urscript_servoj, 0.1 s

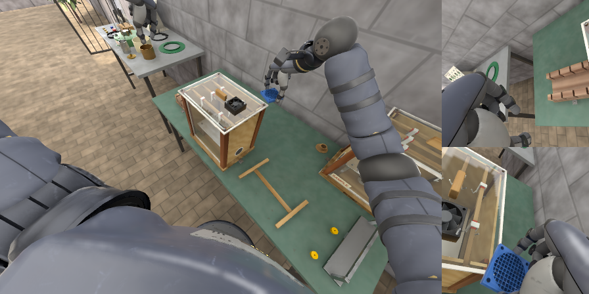R joints 68 11 -44 89 50 -91 15, 594 16 1097, 1 1 -100, 76 65 2, 37, tips 15 10 125, 16 78 125, 6 45 63, -10 43 56, -22 42 51. L joints -16 128 23 97 95 -59 23, 549 440 1224, 0 32 -95, -100 0 0, 16, tips 15 -25 124, 16 -68 126, 6 -43 74, -10 -40 66, -21 -39 59. Torso joints 720. Base. Head 21 56. Camera 116 25 1418, 52 20 -83, 36 -93 0
servoj([1.1840, 0.1906, -0.7756, 1.5555, 0.8773, -1.5842, 0.2532]) # right
rq_move(158) # right
set_thumb([0.015, 0.010, 0.125]) # right
set_index([0.016, 0.078, 0.125]) # right
set_middle([0.006, 0.045, 0.063]) # right
set_ring([-0.010, 0.043, 0.056]) # right
set_little([-0.022, 0.042, 0.051]) # right
servoj([-0.2828, 2.2299, 0.3930, 1.6997, 1.6611, -1.0265, 0.3954]) # left
rq_move(213) # left
set_thumb([0.015, -0.025, 0.124]) # left
set_index([0.016, -0.068, 0.126]) # left
set_middle([0.006, -0.043, 0.074]) # left
set_ring([-0.010, -0.040, 0.066]) # left
set_little([-0.021, -0.039, 0.059]) # left
set_torso([0.720])
set_base([0.000, 0.000, 0.0000])
set_head([0.3650, 0.9845])

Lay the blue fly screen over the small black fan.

servoj([1.2196, 0.1003, -0.7946, 1.5100, 0.9332, -1.5789, 0.1725]) # right
rq_move(198) # right
set_thumb([0.016, 0.026, 0.123]) # right
set_index([0.017, 0.063, 0.123]) # right
set_middle([0.006, 0.044, 0.064]) # right
servoj([-0.2825, 2.2292, 0.3930, 1.6994, 1.6615, -1.0266, 0.3946]) # left
set_index([0.015, -0.068, 0.126]) # left
set_middle([0.006, -0.043, 0.073]) # left
set_little([-0.021, -0.039, 0.060]) # left
set_head([0.3631, 0.9845])
